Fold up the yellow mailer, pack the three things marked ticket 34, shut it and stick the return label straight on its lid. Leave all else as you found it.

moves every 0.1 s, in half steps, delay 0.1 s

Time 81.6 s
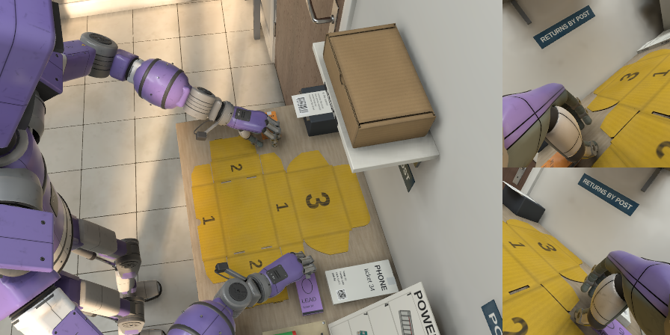C561 R521796346538590522578456545027t515527624i521569625m504569625r488570622e442731272 L505796436543590492412544516027t515473624i521431625m504431625r488430622e397743473

R460502493t500494501 L462500493
R456502493t500493501 L458502494t500504501
R456502493 L458500494
R456502493t500493501 L458502494t500505500
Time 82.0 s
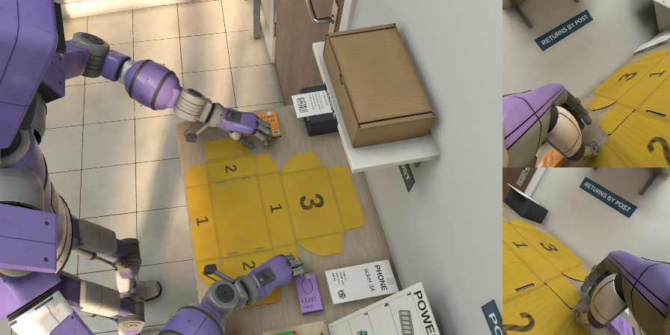C561 R514796345538590522578456544027t515527624i521569625m504569625r488570622e439730268 L498796435543590492412544516028t515474624i521431625m504431625r488430622e391744474

R456504493t500493501 L460502495t500505500
R462504493t500493501 L463502496502502501500e472494507
R470504494t500492501 L472502497e478494507
R482504496 L484502497e488496504
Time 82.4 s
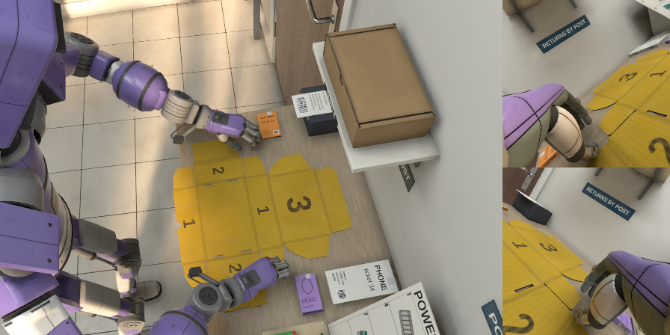C561 R506796344538590522578456544028t515526624i521569625m504569625r488570622e434730264 L490796434543590492412544516029t515475624i521431625m504431625r488430622e384744475

L494502498500500500500t500504501e494500500
Rt500492501 L498502499e498500499
hold
Rt500492501
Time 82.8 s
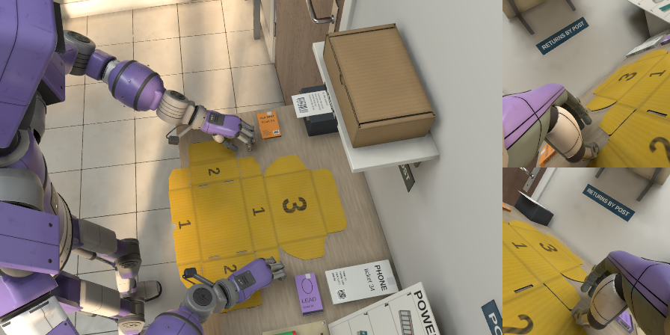C561 R504796343538590522578456544029t515525624i521569625m504569625r488570622e433730263 L488796433543590492412544517030t515476624i521431625m504431625r488430622e382744475

R498502499t500491501 L500500500
R498492499 L502490501
R497480501t500488501i500503500m500503500r500502500 L504476499
R480466510500502500500t500484500i500509500m500509500r500508500 L512450496500498500500t500501500
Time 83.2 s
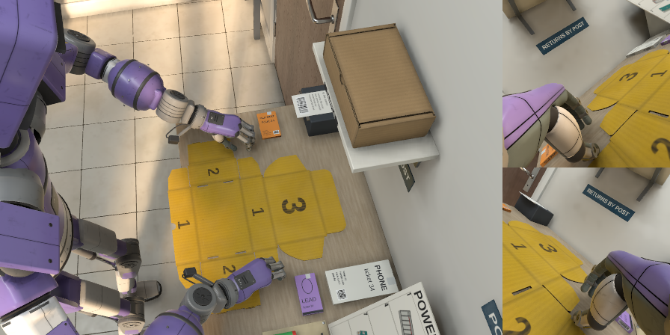C561 R503795343538590522578456544034t515520625i521569625m504569625r488570622e433729263 L488795433543590492412544517032t515478625i521431625m504431625r488430622e382743476

R454462522500506500500t500489499i500514500m500514500r500513500 L521432488t500497500
R426474536499508502500t500494499i500513500m500513500r500513500e494502498 L545436469501494504500
R407492542499510504500e493520508 L567454447499488508500
R400500546499512504500e490536518 L582466433501486511500
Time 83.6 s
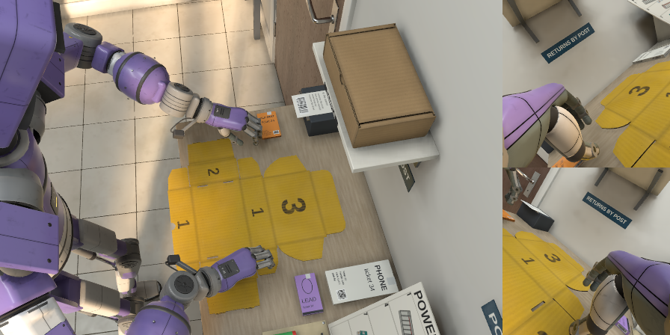C561 R492789349538590520580457541061t515508624i521584625m504584625r488584622e432728262 L495783429542591493410542514031t515477625i521431625m504431625r488430622e388740478

R400502544499512502500t500501500e485548525 L583472431501486511500
R397500547497510501500e485556533 L583474431501486509500
R395502547497510501500e480564540 L583478429501484509500
R405504544499510502500e477564543 L587478432501486509500
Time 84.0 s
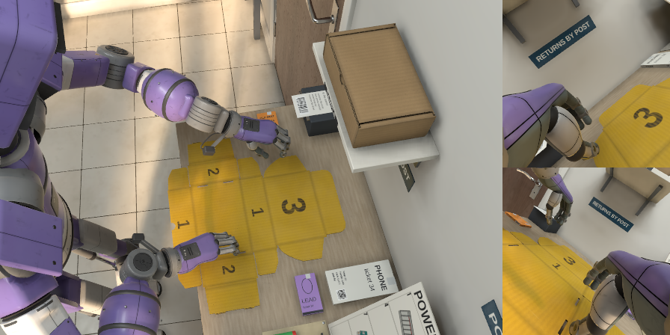C561 R472789357539591516584458535062t515508624i521585625m504585625r488586622e430737266 L512777416535593498407536504030t515476625i521431625m504431625r488430622e409746465

R417512537499510502500e474560544 L588480435501486509500
R447524524 L590486440500486506500
R477534511 L592490443501486504500
R495536502 L595496446501488504500
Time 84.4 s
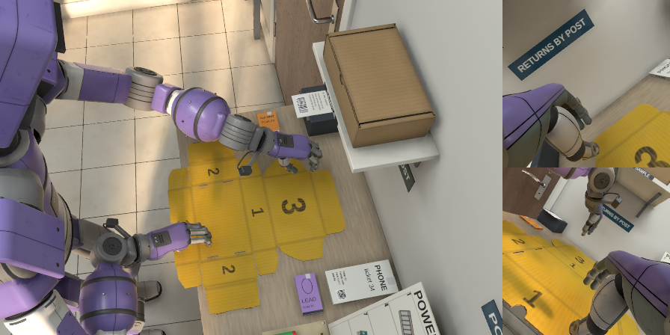C561 R457792364539591513586459530062t515509624i521585625m504585625r488586622e425748274 L530774403530595501405530495030t515476625i521431625m504431625r488430622e429745447

R500530500 L597496446499488504500
L590498453499488502500
R502510501t500498500 L581498456499490502500e561424402
L557500469499494502500e545428424
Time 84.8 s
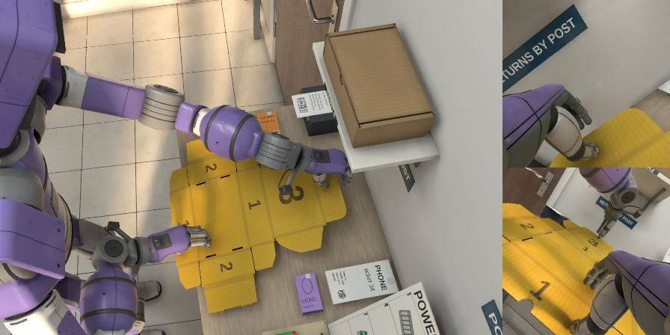C561 R457796364539591513586459530061t515510624i521585625m504585625r488586622e423750275 L549773392526596503404526487030t515476625i521431625m504431625r488430622e444735425

L537498483500496500500e526448448
Rt501497500 L518500496e512476472
Le503494492
hold
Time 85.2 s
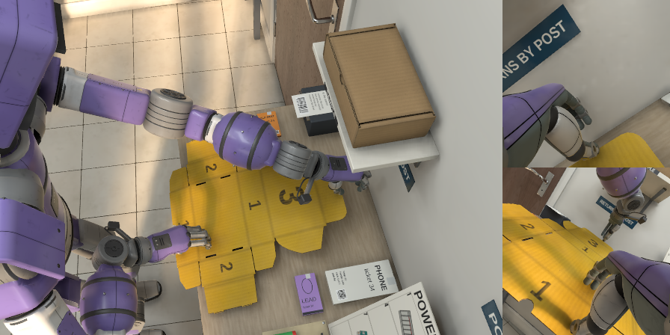C561 R457796364538591513586459530061t514510624i521585625m504585625r488586622e423750275 L556772389525597504405526485030t515476625i521431625m504431625r488430622e451724413

Rt501496501
hold
Rt502496501
L500502500
hold
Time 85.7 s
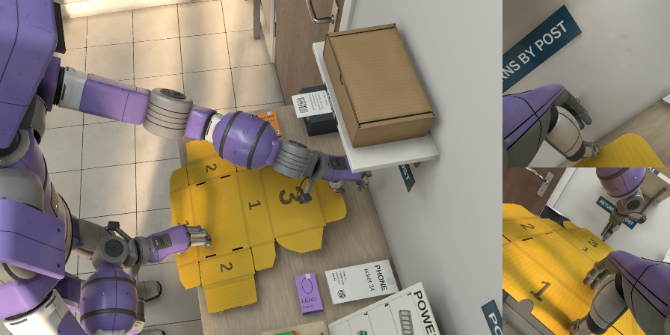C561 R457796364538591513586459530062t515509625i521585625m504585625r488586622e423750275 L556772389526597504405526485030t515476625i521431625m504431625r488430622e451724413

Rt501496499 L500502500
hold
Rt501497499
hold
Lt504498500i500495501m500499500
Lt528484497i501477500m500488503r500495501
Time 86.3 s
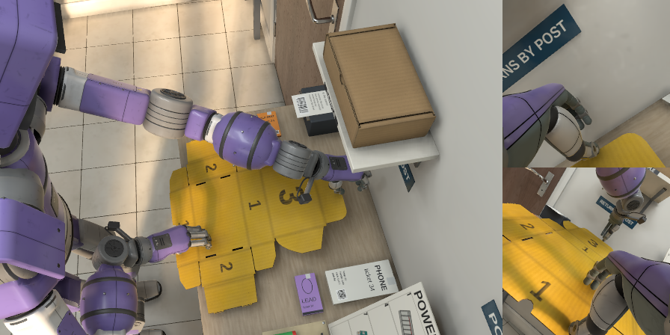C561 R457796364538591513586459530063t515507624i521585625m504585625r488586622e423750275 L556773389526597504405526485030t515476625i521431625m504431625r488430622e451724413

Lt548465484i503451491m500466503r498475502
Rt501498500 Lt546448468i505442479m500436491r496447492
Lt520441457i505452473m500437480r495436478
Lt493450461i503474481m500454475r497456479
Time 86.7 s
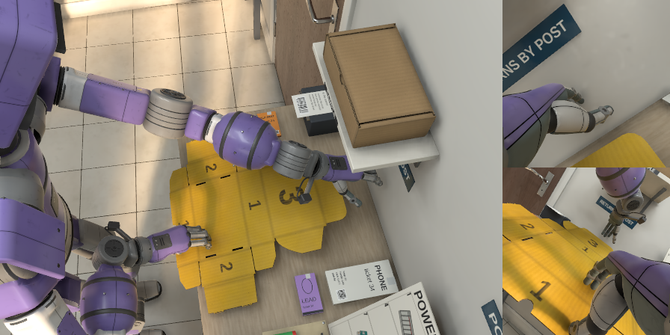C561 R457796364539591513586459530063t515508624i521585625m504585625r488586622e423750275 L556773389526597504405526485042t568435604i525376613m504381625r485391621e451724413

Rt501499501 Lt485471478i501487489m500474480
L509492503t491489492i501496496m500484489
Lt497499500i499513506m500492494r500499498
Lt503503503i498536509m501515502r501516507
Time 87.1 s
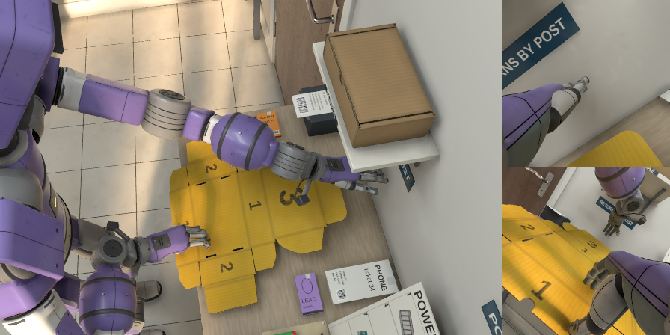C561 R456796364539591513586459530063t515508625i521585625m504585625r488586622e423750275 L554773389525597504405525484016t558397574i526364605m504367619r483365607e450725414

Rt500499500 Lt504505504i497549502m501537497r503538506
L504500501500500500500t506506504i498539494m500542494r503549499
Rt500501500 Lt505505503i499519494r502539492
Li500507496r501519492
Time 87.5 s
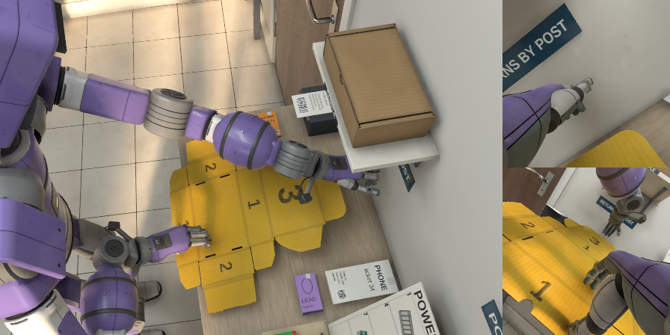C561 R457797364538591513586459530064t516506625i521585625m504585625r488586622e423750275 L556772389526596504405526484000t562402578i523416607m505408616r486411612e451724413

Rt500501499 Lm500505497
Rt500501499
L496504499i499513493m500517490r501514492
Rt499502500 L489510496
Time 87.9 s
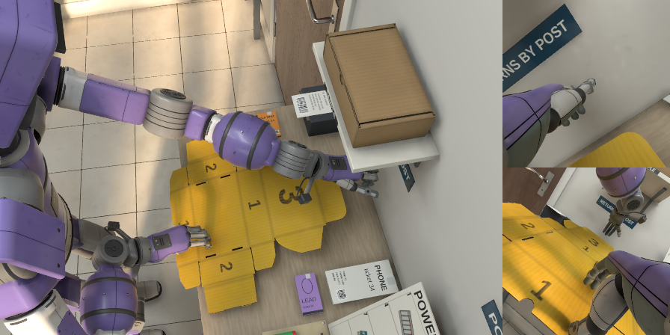C561 R457797364538591513586459530064t515507624i521585625m504585625r488586622e423750275 L556772389526596504405526484000t565404580i523420605m505416611r487422606e451724413

L480524495500502500500i500505497m500506496r500505496e493516521
L477540494t499500500i500503498m500503498r500503498e494514523
Rt499502500 L480552495t498499500i500503498m500503497r500503498e492516510
R503502499500500500500t499503500 L489560496t497498499m500504497e492518487
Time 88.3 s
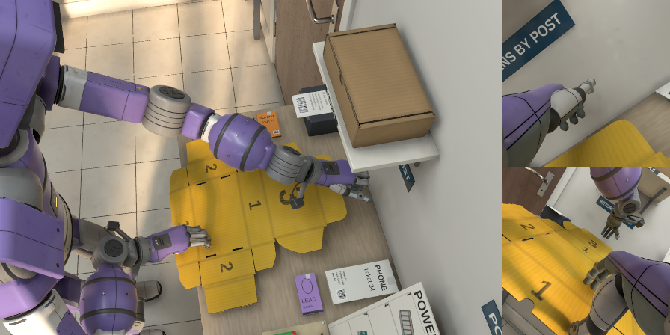C561 R457796364538591513586459530064t515507624i521585625m504585625r488586622e423750275 L552778388526596504405527485000t564404580i522431599m504429604r487434599e449727417

L487552495t501500500m500502499e490522492
Rt500503501 L472532495
L463514496
L465506497
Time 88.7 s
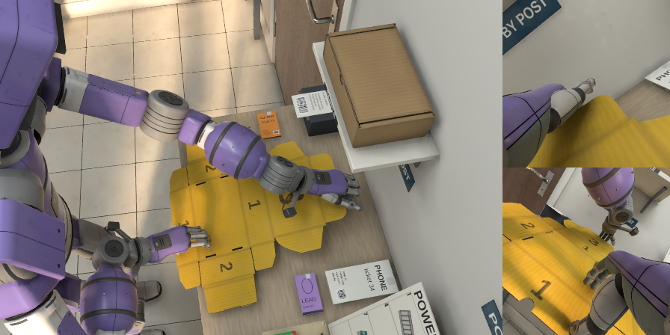C561 R457797364538592513586460530063t515508624i521585625m504585625r488586622e423750275 L547787387526596504405526485000t564404580i522434597m504432602r488437597e447732417

R504496501t499503500 L478502497
R506486500
R518474491499502502500 L497502501
R531466477497506508500t500501500
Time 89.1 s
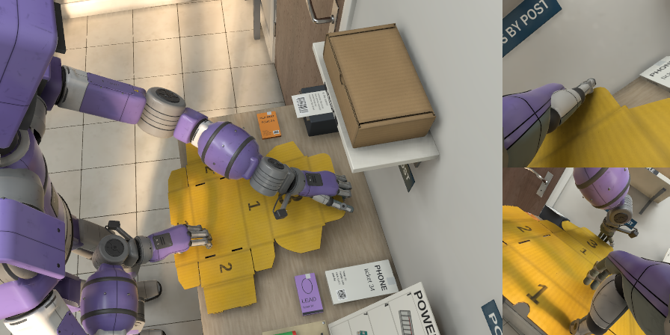C561 R458795364538591513586460530060t515510625i521585625m504585625r488586622e424750275 L544787387526596504405526485000t565404580i522434597m504432602r488437597e444736422

R547464455497510516500t500498500e529454470
R562472437494512523500e535436459
R568484424492514529500
R563496420493514532500
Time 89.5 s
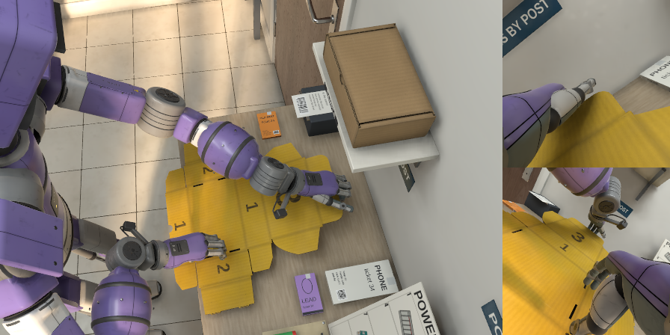C561 R468789354527596508593472525062t514509625i521585625m504585625r488586622e429741269 L543787387526596504405526485000t565404580i522434597m504432602r488437597e444736422

R560506417493514532500
R555514419493512532500
R544526433495510528500
R527540458496506518500
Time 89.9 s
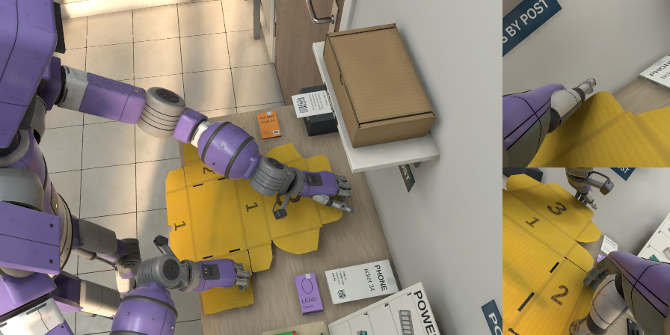C561 R479791337506600501598494517062t514509625i521585625m504585625r488586622e432728261 L543787387526596504405526485000t565404580i522434597m504432602r488437597e444736422

R511544480
R502538494499500502500
R499528497e502506505 L496492499
L491482497
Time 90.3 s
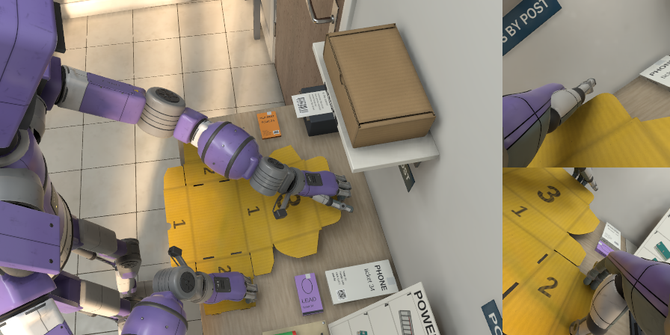C561 R482797333500600500599499516062t514508624i521585625m504585625r488586622e431728261 L543787387526596504405526485000t565404580i522434597m504432602r488437597e444736422

Rt501501500 L480464497
R496514499 L466442495
L449426493
Rm500502501 L439422492i501501499
